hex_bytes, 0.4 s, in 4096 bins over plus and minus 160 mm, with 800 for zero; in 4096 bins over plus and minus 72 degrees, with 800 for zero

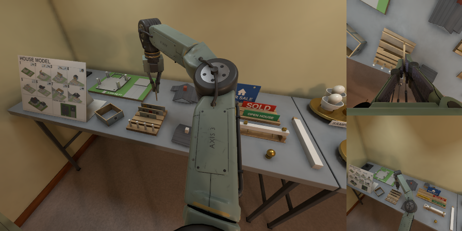R -85 377 615, 0 100 0, 98 0 18, 3. Base. Camera 1317, 0 67 74, 100 0 0

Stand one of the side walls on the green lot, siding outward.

800800800800800800FFF85D8B7808
